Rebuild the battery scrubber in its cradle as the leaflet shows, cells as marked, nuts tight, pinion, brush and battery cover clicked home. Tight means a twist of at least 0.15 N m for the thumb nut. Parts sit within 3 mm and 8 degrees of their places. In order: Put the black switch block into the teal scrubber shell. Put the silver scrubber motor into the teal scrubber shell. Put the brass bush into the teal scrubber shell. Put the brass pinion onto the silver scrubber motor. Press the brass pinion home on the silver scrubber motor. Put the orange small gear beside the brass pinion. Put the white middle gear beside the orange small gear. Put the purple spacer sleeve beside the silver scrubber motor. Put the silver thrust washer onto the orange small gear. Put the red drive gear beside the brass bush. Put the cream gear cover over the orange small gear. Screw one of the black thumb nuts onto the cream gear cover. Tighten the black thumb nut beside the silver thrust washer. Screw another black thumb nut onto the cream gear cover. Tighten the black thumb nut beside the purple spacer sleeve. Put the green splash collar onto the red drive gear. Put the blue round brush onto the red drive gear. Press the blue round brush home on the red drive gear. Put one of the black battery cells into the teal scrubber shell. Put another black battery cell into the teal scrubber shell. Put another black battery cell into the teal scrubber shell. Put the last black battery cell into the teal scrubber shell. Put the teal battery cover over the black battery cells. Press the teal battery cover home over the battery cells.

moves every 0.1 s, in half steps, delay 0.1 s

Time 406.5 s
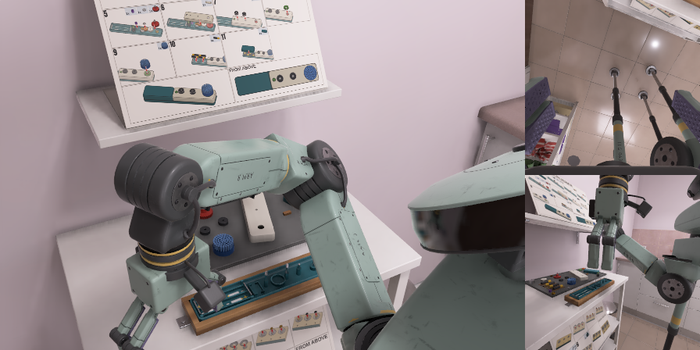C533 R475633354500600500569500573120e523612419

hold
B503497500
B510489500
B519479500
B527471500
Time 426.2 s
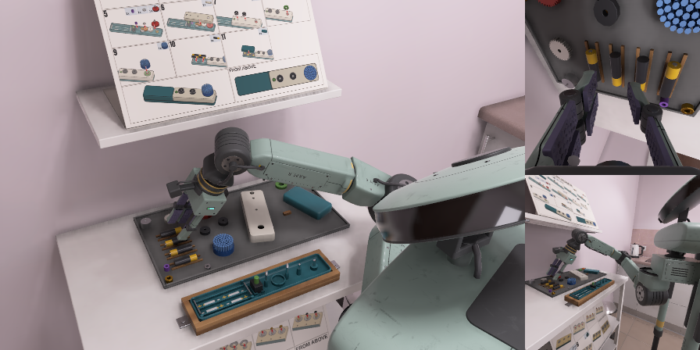C533 R457671458451585517534537413033e573650451

R409504572503498503500
R419500562500498494500
R444498544498500493500
R472498520
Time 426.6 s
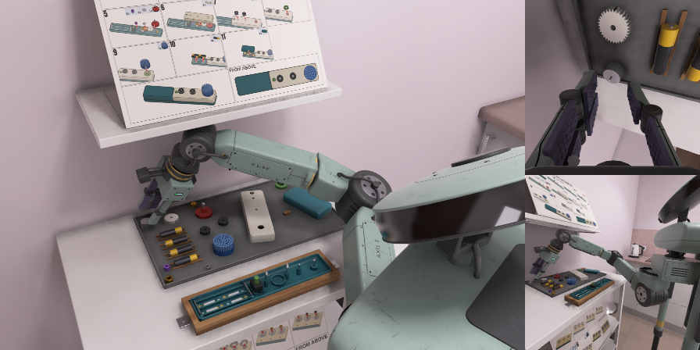C533 R439671472451586516536537414033e556650454

hold
R500500500
hold
R500502500500500500500
R503506497
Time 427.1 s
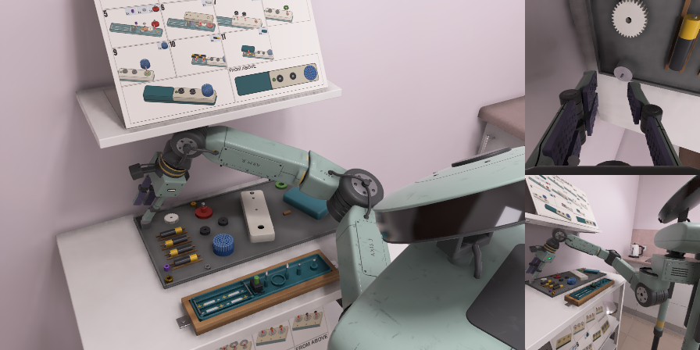C533 R437671474451586516536537414033e552649455

R501518496493500483500
R497532500484500457500
R489536501480500438500
R487528502478500431500
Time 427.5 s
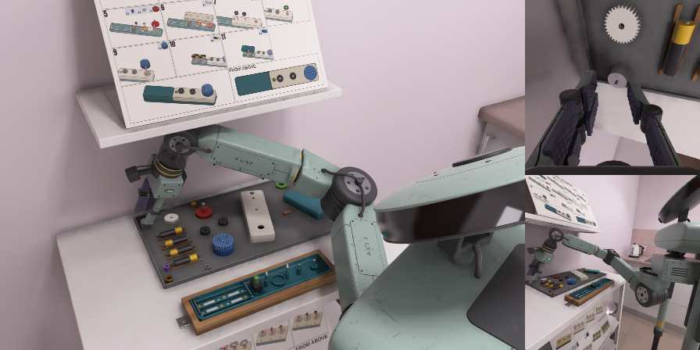C533 R437675473463592512540527413033e545647454

R492514501482500442500
R496504499489500470500
R500500500498500490500
hold
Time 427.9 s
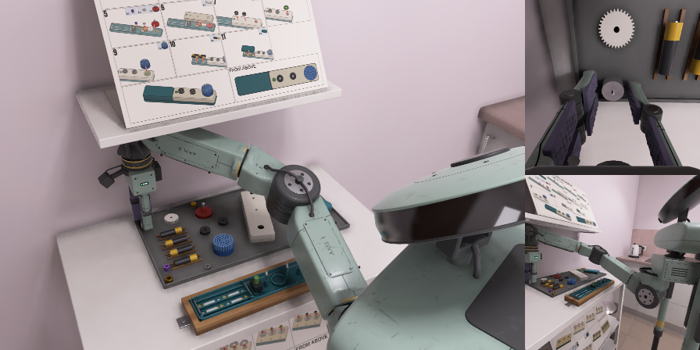C533 R435679474500600499545499411033e518643447

hold
R498500499500500500485
hold
R500500500
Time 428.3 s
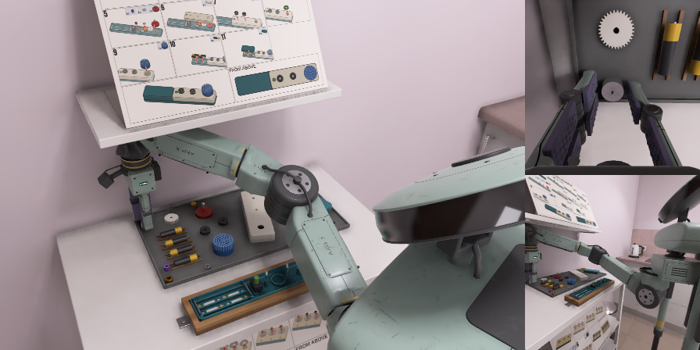C533 R435679474501600500545500411033e518643447

hold
hold
hold
R500500500500500500494
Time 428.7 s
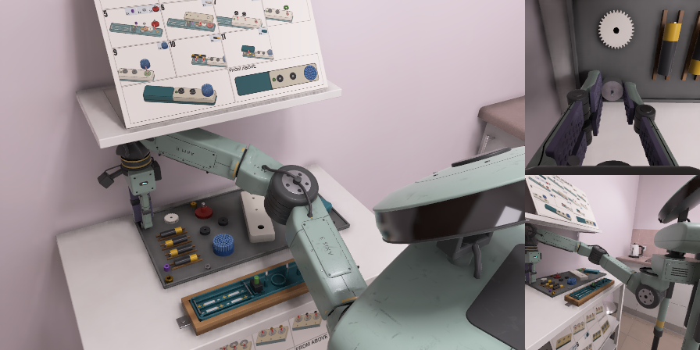C533 R435679474501600500545499411022e518643447

hold
R502498501505500512500
R506492500513500537500
R510486498518500553500
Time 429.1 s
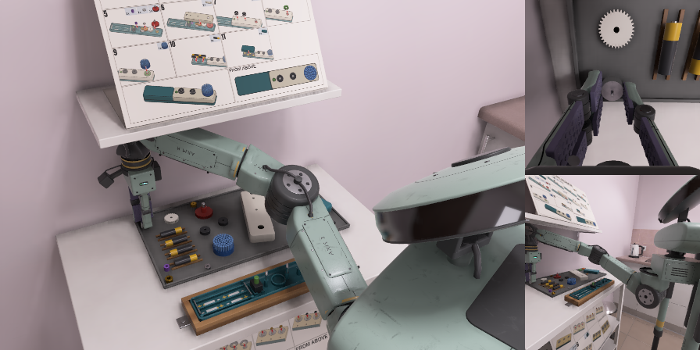C533 R435678474498600501545502411022e520643448

R510482495513500546500
R512482492507500535500
R532480485501500535500
R558476473498500536500
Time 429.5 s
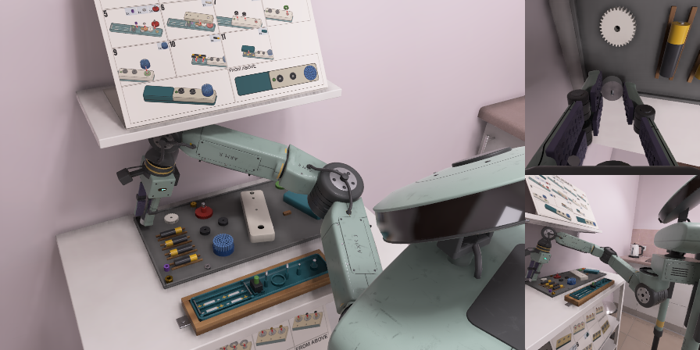C533 R437675473467594511541524412022e543645453

R581478456502500528500
R591488444505500515500
R599496435506500502500
R604496432501500490500
